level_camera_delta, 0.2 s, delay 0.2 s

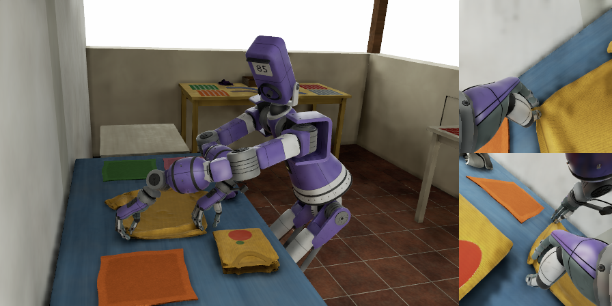R -43 735 1324, 0 100 0, -92 0 -40, 34, tips 15 22 124, 21 71 125, 4 72 125, -13 72 121. L -313 736 1251, 0 100 0, 96 0 27, 0, tips 17 -45 121, 22 -59 126, 4 -54 124, -12 -51 122. Base. Camera 1560, 1 32 95, 100 -5 0

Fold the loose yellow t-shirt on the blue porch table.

R498452528500500500502t500499500i500501500m500501500r500501500 L500500500t501482491i498519492m500505498r500500500
